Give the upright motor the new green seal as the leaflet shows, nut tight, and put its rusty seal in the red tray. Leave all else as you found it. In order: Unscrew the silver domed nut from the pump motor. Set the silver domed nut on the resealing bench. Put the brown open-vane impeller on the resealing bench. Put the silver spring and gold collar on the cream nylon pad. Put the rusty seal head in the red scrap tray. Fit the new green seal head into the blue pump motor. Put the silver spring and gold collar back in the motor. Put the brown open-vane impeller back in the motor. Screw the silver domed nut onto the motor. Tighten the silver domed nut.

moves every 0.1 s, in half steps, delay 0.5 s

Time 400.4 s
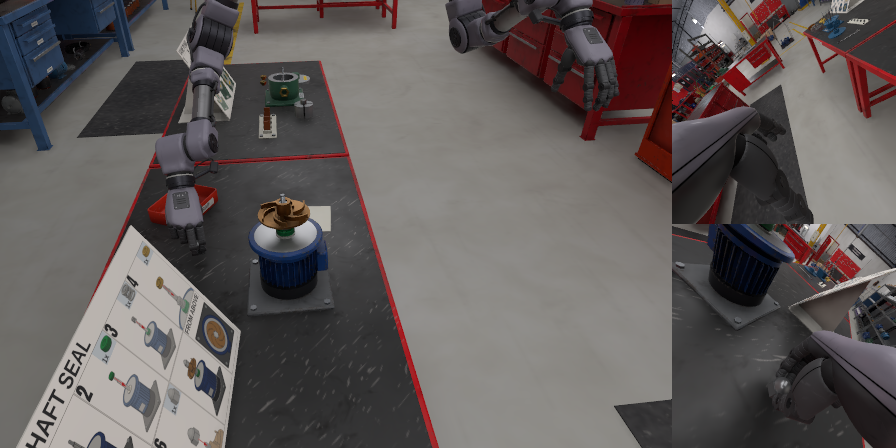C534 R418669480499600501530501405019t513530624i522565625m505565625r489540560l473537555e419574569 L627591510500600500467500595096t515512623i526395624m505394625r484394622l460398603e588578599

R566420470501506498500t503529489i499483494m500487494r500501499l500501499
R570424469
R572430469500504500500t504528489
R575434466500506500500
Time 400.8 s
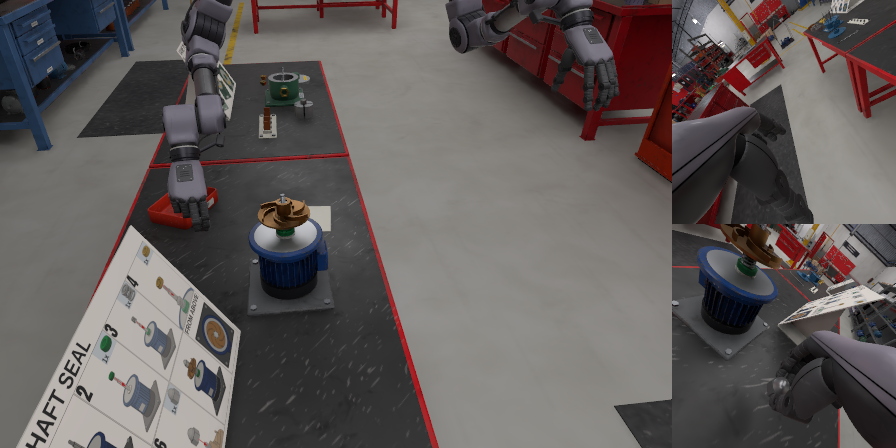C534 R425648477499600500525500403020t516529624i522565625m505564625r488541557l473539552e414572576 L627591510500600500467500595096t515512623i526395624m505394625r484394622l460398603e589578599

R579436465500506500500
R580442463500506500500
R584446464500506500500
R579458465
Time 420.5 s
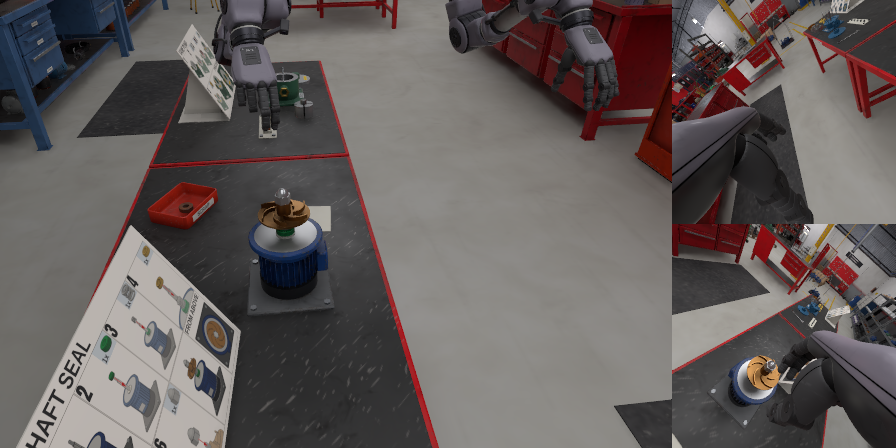C534 R465591481500600500531500405042t515518624i523576625m505576626r489540566l473538559e433580571 L627591510500600500467500595096t515512623i526395624m505394625r484394622l460398603e589578599

hold
hold
hold
hold
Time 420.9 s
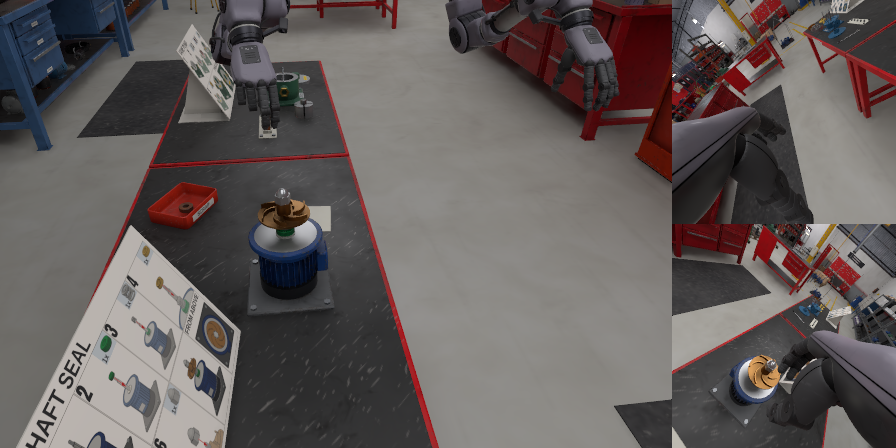C534 R465590481500600500532500405042t515518624i523576625m505576626r489540566l473538559e432580571 L627591510500600500467500595096t515512623i526395624m505394625r484394622l460398603e588578599

hold
hold
hold
hold
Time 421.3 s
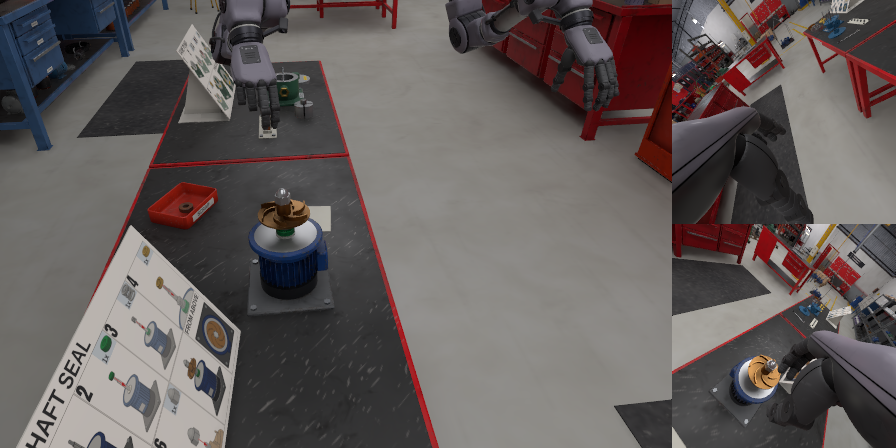C534 R465590481500600500532500405042t515518624i523576625m505576626r489540566l473538559e432580571 L627591510500600500467500595096t515512623i526395624m505394625r484394622l460398603e588578599

hold
hold
hold
hold
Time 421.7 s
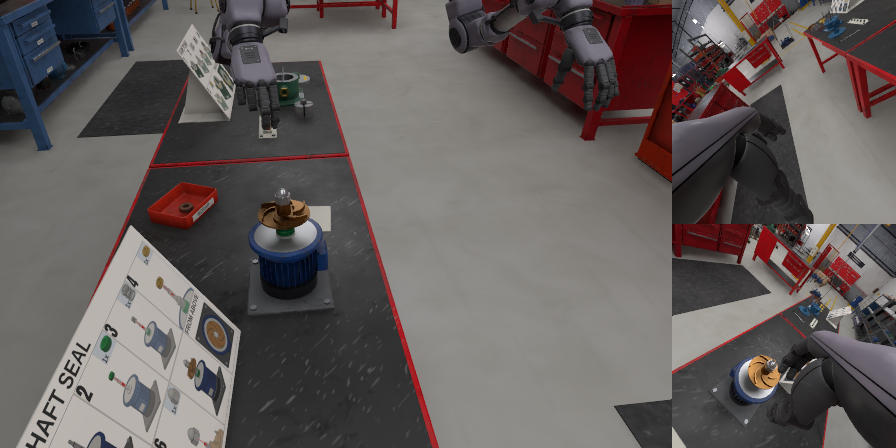C534 R465590481500600500532500405042t515518624i523576625m505576626r489540566l473538559e432580571 L627591510500600500467500595096t515512623i526395624m505394625r484394622l460398603e588578599

done
